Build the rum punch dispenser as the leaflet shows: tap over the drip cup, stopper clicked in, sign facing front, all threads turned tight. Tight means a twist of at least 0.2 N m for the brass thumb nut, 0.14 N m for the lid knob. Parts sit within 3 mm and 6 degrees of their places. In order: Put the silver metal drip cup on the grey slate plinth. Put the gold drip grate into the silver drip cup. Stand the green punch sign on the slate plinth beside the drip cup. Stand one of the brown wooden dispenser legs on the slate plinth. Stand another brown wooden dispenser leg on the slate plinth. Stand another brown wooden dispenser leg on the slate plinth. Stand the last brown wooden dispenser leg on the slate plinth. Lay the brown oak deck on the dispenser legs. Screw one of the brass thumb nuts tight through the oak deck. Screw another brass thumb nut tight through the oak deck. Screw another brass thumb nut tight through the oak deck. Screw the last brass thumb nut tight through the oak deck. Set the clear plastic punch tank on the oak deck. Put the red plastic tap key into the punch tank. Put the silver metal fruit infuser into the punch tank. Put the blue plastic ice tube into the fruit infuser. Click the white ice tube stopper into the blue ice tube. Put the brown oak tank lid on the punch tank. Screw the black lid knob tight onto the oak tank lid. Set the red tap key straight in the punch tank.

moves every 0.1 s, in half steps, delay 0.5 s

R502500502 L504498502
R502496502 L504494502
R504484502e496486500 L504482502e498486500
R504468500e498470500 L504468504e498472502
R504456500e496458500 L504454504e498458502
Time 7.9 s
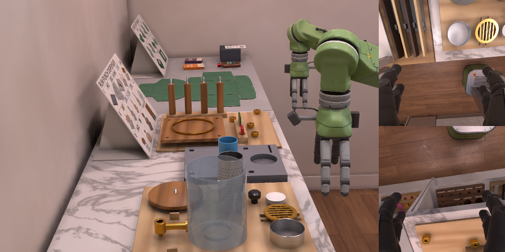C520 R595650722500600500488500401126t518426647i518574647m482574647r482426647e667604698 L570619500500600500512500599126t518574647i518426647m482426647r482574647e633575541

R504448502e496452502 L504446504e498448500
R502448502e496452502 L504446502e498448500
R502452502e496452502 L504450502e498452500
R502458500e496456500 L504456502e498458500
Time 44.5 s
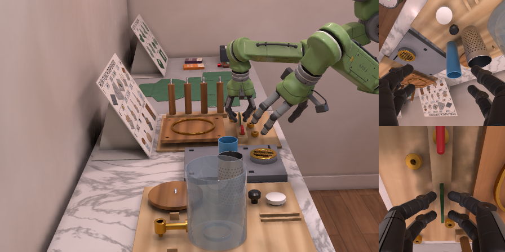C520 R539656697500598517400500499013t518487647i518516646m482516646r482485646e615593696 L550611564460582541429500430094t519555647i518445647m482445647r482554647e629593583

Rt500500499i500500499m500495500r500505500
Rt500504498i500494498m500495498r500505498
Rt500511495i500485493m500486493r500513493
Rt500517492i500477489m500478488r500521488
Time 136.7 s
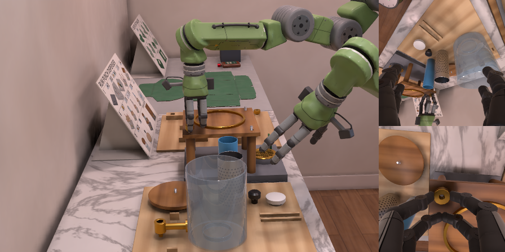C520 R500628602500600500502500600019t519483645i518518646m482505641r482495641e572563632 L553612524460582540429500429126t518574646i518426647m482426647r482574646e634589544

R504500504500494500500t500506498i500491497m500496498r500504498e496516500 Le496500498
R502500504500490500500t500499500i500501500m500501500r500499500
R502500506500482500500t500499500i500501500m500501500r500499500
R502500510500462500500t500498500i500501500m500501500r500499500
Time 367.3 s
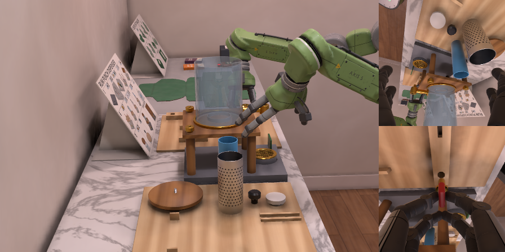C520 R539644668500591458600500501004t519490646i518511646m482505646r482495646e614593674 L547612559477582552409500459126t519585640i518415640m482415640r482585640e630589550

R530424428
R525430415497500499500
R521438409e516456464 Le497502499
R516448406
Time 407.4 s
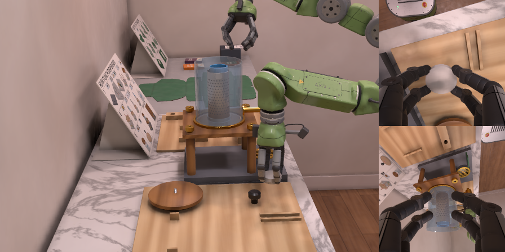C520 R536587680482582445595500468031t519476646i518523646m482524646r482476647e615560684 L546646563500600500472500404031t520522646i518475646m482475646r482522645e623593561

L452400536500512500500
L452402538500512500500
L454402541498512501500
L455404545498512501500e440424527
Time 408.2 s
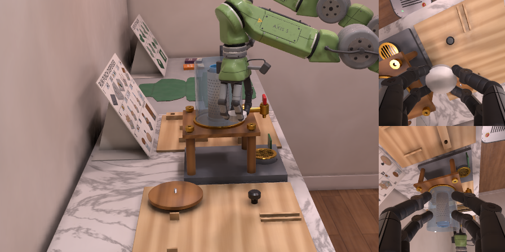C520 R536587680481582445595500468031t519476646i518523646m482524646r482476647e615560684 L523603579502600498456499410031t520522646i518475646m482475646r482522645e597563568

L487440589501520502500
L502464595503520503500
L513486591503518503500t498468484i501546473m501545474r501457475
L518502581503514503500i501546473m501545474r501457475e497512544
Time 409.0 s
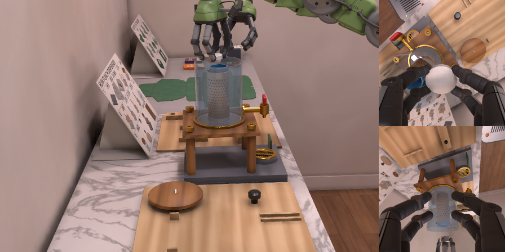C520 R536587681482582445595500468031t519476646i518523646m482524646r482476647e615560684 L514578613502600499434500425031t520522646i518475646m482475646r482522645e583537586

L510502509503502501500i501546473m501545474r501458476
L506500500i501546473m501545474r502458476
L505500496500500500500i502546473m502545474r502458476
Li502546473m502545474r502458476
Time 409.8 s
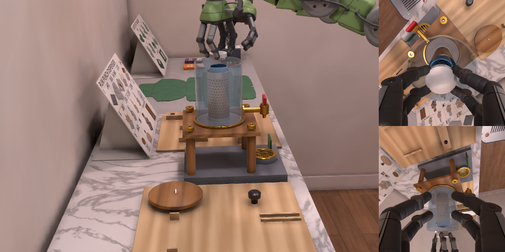C520 R536587680482582445595500468031t519476646i518523646m482524646r482476647e615560684 L517581625501600500430501429031t520522646i518475646m482475646r482522645e584540593

L506520493i502546473m502545474r502458476
L507520495i502546473m502545474r502458476
L507520495i502546473m502545474r502458476
L505514496i502546473m502545474r502458476
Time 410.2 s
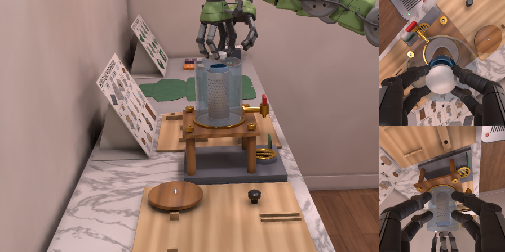C520 R536587681482582445595500468031t519476646i518523646m482524646r482476647e615560684 L517582625501600500430501428031t520522646i518475646m482475646r482522645e585541593

L505510496i502546473m502545474r502458476
L505506496i502546473m502545474r502458476
Li502546473m502545474r502458476
Li502546473m502545474r502458476
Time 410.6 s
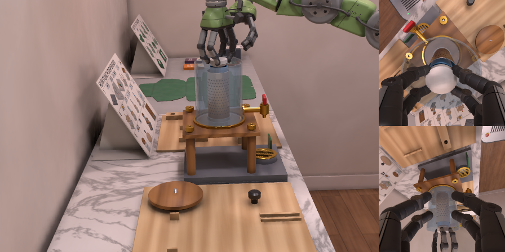C520 R536587680482582445595500468031t519476646i518523646m482524646r482476647e615560684 L517587624501600500430501428031t520522646i518475646m482475646r482522645e585545593

Li502546473m502545474r502458476
Li502546473m502545474r502458476
L505504496i502546473m502545474r502458476
L505510496t498468484i502546473m502545474r502458476
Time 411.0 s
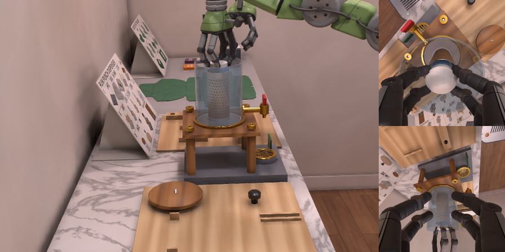C520 R536587681482582445595500468031t519476646i518523646m482524646r482476647e615560684 L517588624501600500430501428031t520522646i518475646m482475646r482522645e585546593

L505518496i502546473m502545474r502458476
L505528496i502546473m502545474r502458476
L503536497i502546473m502545475r502458476
L503540497t499467483i500545474r500457475
L502540495
L502540495
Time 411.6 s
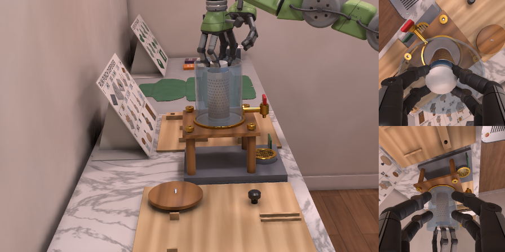C520 R536587680481582445595500468031t519476646i518523646m482524646r482476647e615560684 L517588624500600500430500428031t519522646i518475646m482475645r482522645e585547593

L502538495
L503532497
L503522497
L503508497
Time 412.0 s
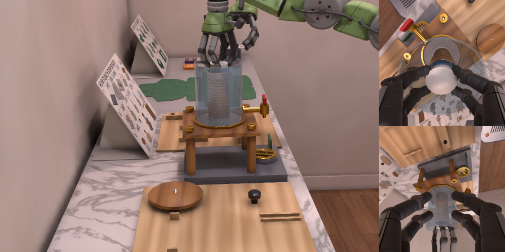C520 R537587680481582445595501468031t519476646i518523646m482524646r482476647e614560684 L517589624499600501430500428031t520522645i518475645m482476645r482522645e585548593

L503498497
L505486496
L507480495
L507480495
L507486495
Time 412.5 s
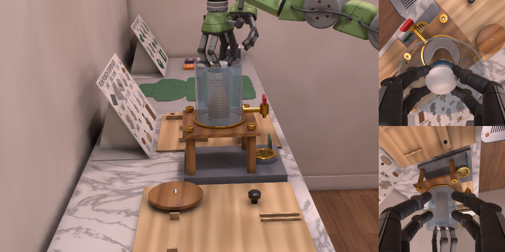C520 R536587680481582445595500468031t519476646i518523646m482524646r482476647e614560684 L517589624500600500430500429031t520522645i518475645m482476645r482522645e585547593

hold
L505498496
hold
hold
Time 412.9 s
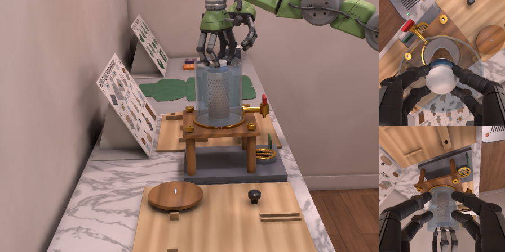C520 R535587681482582445595500469031t519476646i518523646m482524646r482476647e615560684 L517587624501600500430501428031t520523645i518475645m482475645r482522645e585544593

hold
hold
L509498495
L510498494
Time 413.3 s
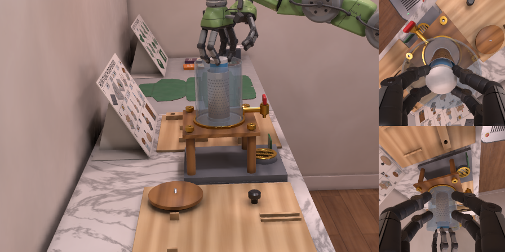C520 R536587680482582445595500468031t519476646i518523646m482524646r482476647e615560684 L517585624501600500430500428031t520523645i518475645m482475645r482522645e585544593

hold
hold
hold
L502506495t499470486i500543478m500542478r500460478
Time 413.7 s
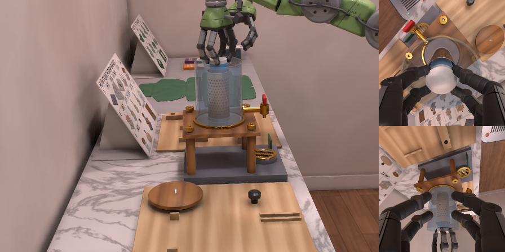C520 R536587680482582445595500468031t519476646i518523646m482524646r482476647e615560684 L517585624501600500430501428031t520522645i518475645m482475645r482522645e585544593

L502512495t499476490i500535485m500534485r500468485
L502514495t499482494i500526491m500525491r500476491
L505512496t499486496i500521493m500520494r500481494
L505506496t499490497i500516495m500515496r500487496
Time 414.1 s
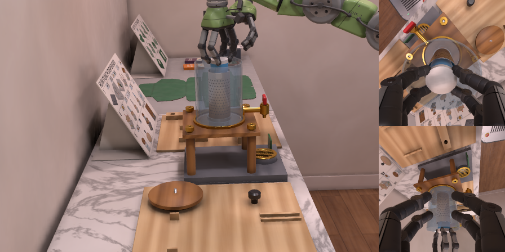C520 R536587680482582445595500468031t519476646i518523646m482524646r482476647e615560684 L518585624501600500430501428031t520522645i518475645m482475645r482522645e586544593

L505502496t499495499i500507498m500506499r500495499
hold
hold
L502498499
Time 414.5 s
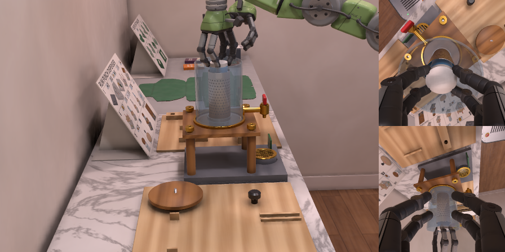C520 R536587680482582445595500468031t519476646i518523646m482524646r482476647e615560684 L517588624501600500430501428033t520523646i518475646m482475646r482523646e585546593

L502496499
L502500499
L504502499
L506504498
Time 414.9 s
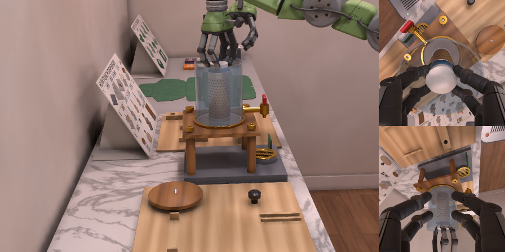C520 R536587680482582445595500468031t519476646i518523646m482524646r482476647e615560684 L517588624501600500430500428035t519524646i518474646m482474646r482524646e585546593

hold
hold
hold
Lt499496499i500506499m500506499r500495499
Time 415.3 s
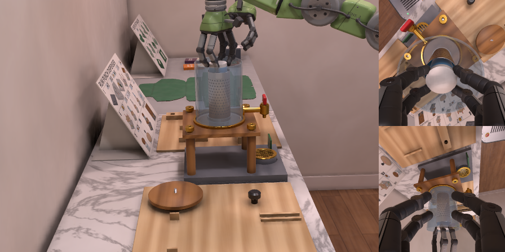C520 R536587680482582445595500468031t519476646i518523646m482524646r482476647e615560684 L517588624501600500430500428035t519524646i518474646m482474646r482524646e585546593

L503506497t500499500i500502500m500502500r500498500
L503504497t500501500i500499500m500499500r500501500
Lt500501500i500499500m500499500
Lt500502500i500498500m500498500r500502500
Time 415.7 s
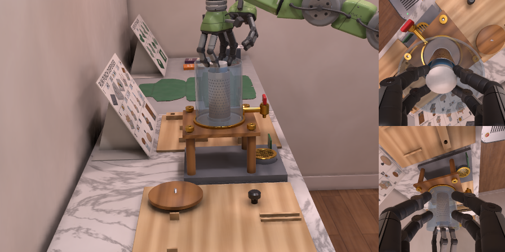C520 R536587680482582445595500468031t519476646i518523646m482524646r482476647e615560684 L517588624501600500430500428035t519524646i518474646m482474646r482524646e585546593

Lt500502500i500498500m500498500r500503500
L505494496t500507500i500494500m500494500r500507500
L505482496t499510500i500490500m500491500r500510500
L507470497
L507464497i500495500
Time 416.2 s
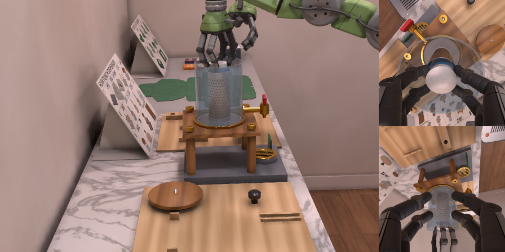C520 R536587680482582445595500468031t519476646i518523646m482524646r482476647e615560684 L517589624501600500430501428038t519526647i518472646m482472647r482526646e585546593

L505470496i500499500
L505480496i500501500
hold
hold
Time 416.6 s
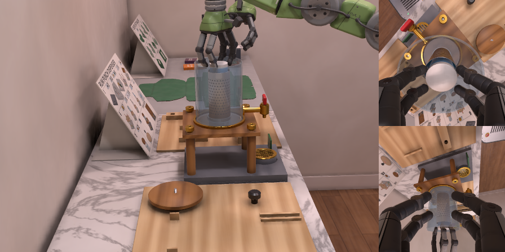C520 R536587681482582445595500468031t519476646i518523646m482524646r482476647e615560684 L517587624501600500430501428053t519534647i518465646m482466647r482533646e585543593

hold
L505498496
Lt500503500i500498500m500497500r500503500
L509506495t500504500i500496500m500496500r500505500
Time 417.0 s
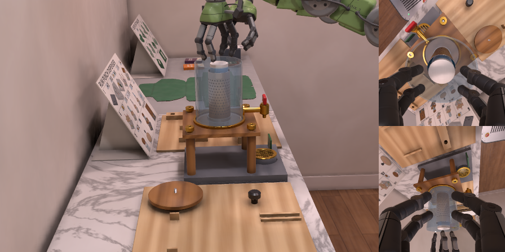C520 R536587681482582445595500468031t519476646i518523646m482524646r482476647e615560684 L517581624501600500430501428058t519537647i518463646m482463647r482536646e585539593

L510514492
L508524493501502502500
L506528493
L507524495e499530498
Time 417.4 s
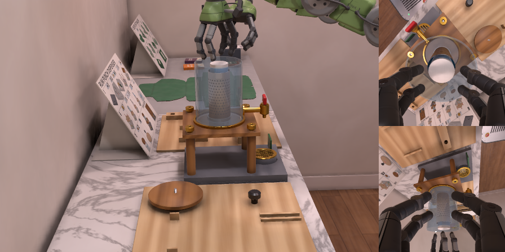C520 R536587680482582445595500468031t519476646i518523646m482524646r482476647e615560684 L517581624501600500430501428059t519537647i518463646m482463647r482537646e585539593

L505514496e498518501
Le496508501
L505500496
hold
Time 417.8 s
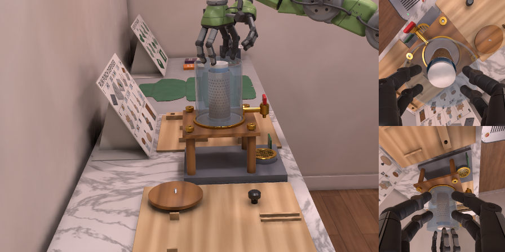C520 R536587680482582445595500468031t519476646i518523646m482524646r482476647e615560684 L518586624500600500429500429065t519541647i518459646m482459647r482541646e586545593

hold
L505498496t500497500i500503500m500503500r500497500
Lt500495500i500505500m500505500r500495500
Lt500495500
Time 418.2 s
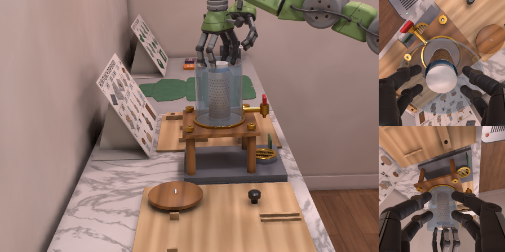C520 R536587681482582445595500468031t519476646i518523646m482524646r482476647e615560684 L518588624500600500430500429065t519541647i518459646m482459647r482541646e586547593

Lt500495500i500505500m500505500r500495500
Lt500495500i500505500m500505500r500495500
Lt500495500i500505500m500505500r500495500
Lt500495500i500505500m500505500r500495500
Lt500495500i500505500m500505500r500495500
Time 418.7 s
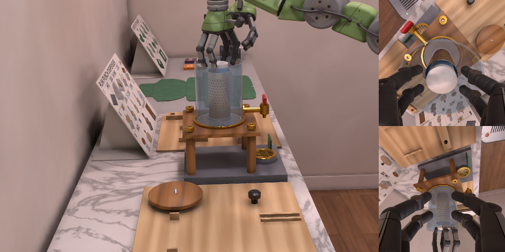C520 R536587680482582445595500468031t519476646i518523646m482524646r482476647e615560684 L518588624500600500430500429057t519536647i518463646m482463647r482537646e586547593

Lt500495500i500505500m500505500r500495500
Lt500495500i500505500m500505500r500495500
Lt500495500i500505500m500505500r500495500
Lt500499500i500505500m500501500r500495500
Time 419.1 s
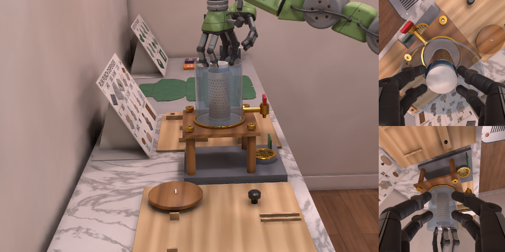C520 R536587680482582445595500468031t519476646i518523646m482524646r482476647e615560684 L518588624500600500430500429046t519531647i518468646m482468647r482532646e586547593

Lt500499500i500501500m500501500r500499500
Lt500495498i500506498m500507498r500494498
Lt500490497i500512497m500513497r500489497
Lt500488496i500516495m500517495r500485495
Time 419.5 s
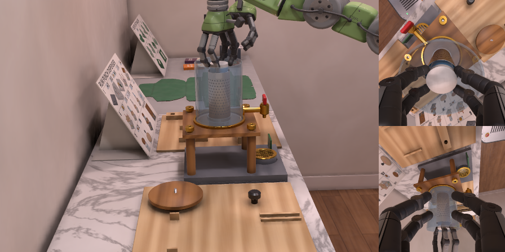C520 R536587680482582445595500468031t519476646i518523646m482524646r482476647e615560684 L518588624500600500429500429037t519526647i518473647m482473647r482526647e586547593

Lr500486496
L505494496
L505492496t500492498i500510498m500510497r500491498
L505490496
L505490496
Li500510497
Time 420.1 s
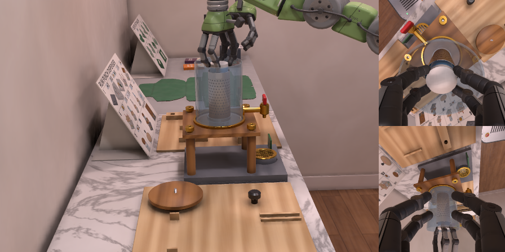C520 R536587681482582445595500468031t519476646i518523646m482524646r482476647e615560684 L518588624500600500430500429034t519524646i518475646m482475646r482525646e586547593

hold
L505496496
Lt499491498i500512497m500513497r500488497
Lt499490497i500514496m500514496r500487496
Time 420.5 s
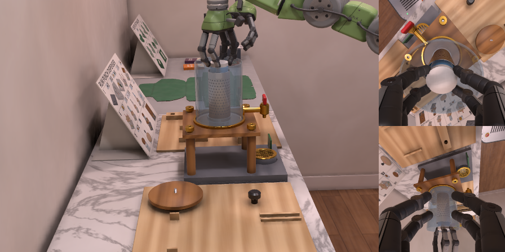C520 R536587680482582445595500468031t519476646i518523646m482524646r482476647e615560684 L518587624500600500430500429034t519525646i518474647m482474646r482525646e586546593

Lt499489497i500515496m500515496r500486496
hold
L502500499t500491497i500513496m500513496r500488496
L499504503i500511497m500512497r500490497
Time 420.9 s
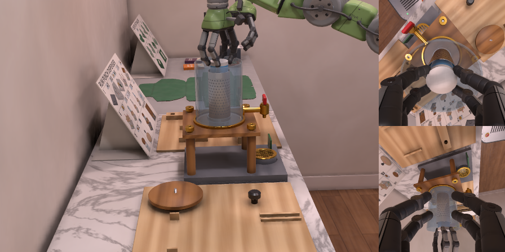C520 R536587680482582445595500468031t519476646i518523646m482524646r482476647e615560684 L518586624500600500430500429034t519525647i518474646m482474646r482525646e586546593

L499508503t500492498i500510497m500511497r500491498
L502508499t500493498m500510497
L505506496i500509498r500492498
L505502496m500509498
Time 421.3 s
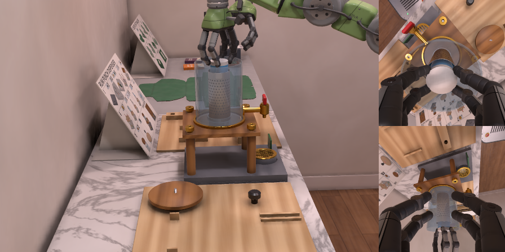C520 R536587680482582445595500468031t519476646i518523646m482524646r482476647e615560684 L518586624500600500430500429034t519525647i518475646m482474646r482525646e586546593

L505500496t499493498i500508498
Lm500508498
Lt499494498r500492498
hold
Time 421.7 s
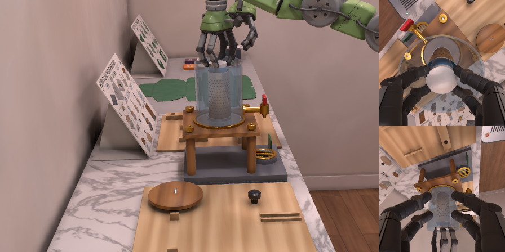C520 R536587681482582445595500468031t519476646i518523646m482524646r482476647e615561684 L517588625500600500429500429034t519525647i518474646m482475646r482525646e585546593

Lt500496499i500506499m500506499r500495499
Lt500499500i500502500m500502500r500498500
L505502496t500501500i500499500m500499500r500501500
Lt500501500i500499500m500499500r500501500
L503500497t500502500i500498500m500498500r500502500
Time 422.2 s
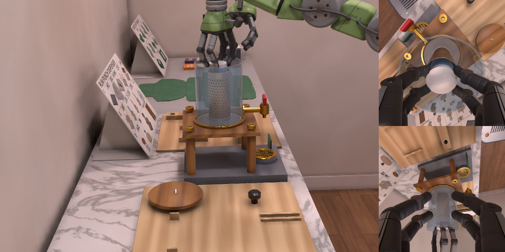C520 R536587680482582445595500468031t519476646i518523646m482524646r482476647e615561684 L517588625500600500430500429036t519526647i518474647m482474647r482526647e585546593

L503500497t500502500i500497500m500498500r500503500
Lt500507500i500493500m500493500r500507500
L505492496t500510500i500490500m500491500r500509500
L505480496t500508500i500492500r500508500
L505468496i500496500
L507464495
L507472497
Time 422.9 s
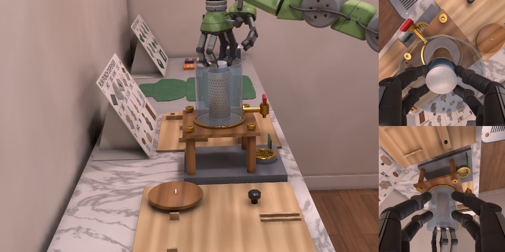C520 R536587681482582445595500468031t519476646i518523646m482524646r482476647e615561684 L517589625500600500430500429043t519529647i518470647m482470647r482529647e585547593

L506482498
hold
hold
hold
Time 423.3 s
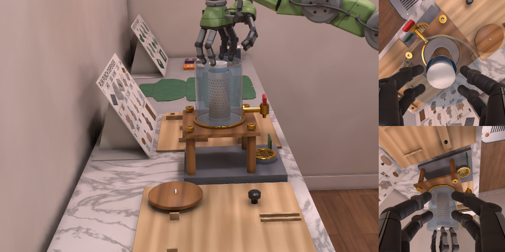C520 R536587680482582445595500468031t519476646i518523646m482524646r482476647e615560684 L517583624500600500429500429058t519537647i518463647m482463647r482537647e585542593

hold
R507498506 Lt500503500i500497500m500497500r500503500
R509498518 Lt500509500i500491500m500491500r500509500
R512496536500498500500 L505498496t500514500i500486500m500486500r500514500
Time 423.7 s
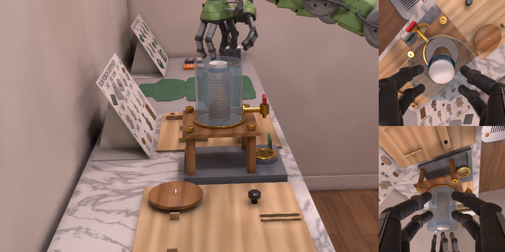C520 R536587681482582445595500468031t519476646i518523646m482524646r482476647e615561684 L517581625500600500430500429058t519537647i518463647m482463647r482537647e585540593

R516498552502494499500 Lt500517500i500483500m500483500r500517500
R519496566502494499500 Lt500518500i500482500m500482500r500518500
R520498569500494500500 Lt500515500i500482500m500482500r500519500
R518498559500494500500 Lt500515500i500482499m500482499r500519499
R515498546 Lt500518496i500482496m500482496r500518496
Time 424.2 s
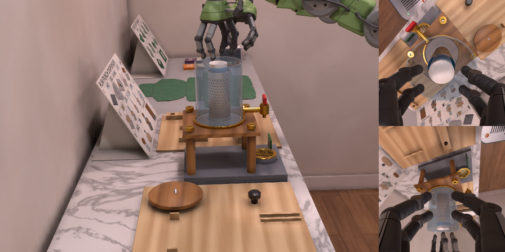C520 R537587685482582445595500469031t519476646i518523646m482524646r482476647e615559687 L517581625500600500429500429073t519545647i518455647m482456647r482544647e585540593

R511496528502498499500 Lt500515495i500482493m500482493r500517493
R508496516 Lt500513493i500485492m500485492r500514492
Lt500509495
Lt500507496r500505497
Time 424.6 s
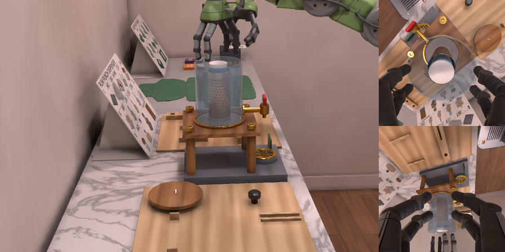C520 R540587698485582444596500473031t519476646i518523646m482524646r482476647e614554694 L517581625500600500430500429112t519564647i518436647m482436647r482564647e585540593

Lt500503498
hold
hold
hold
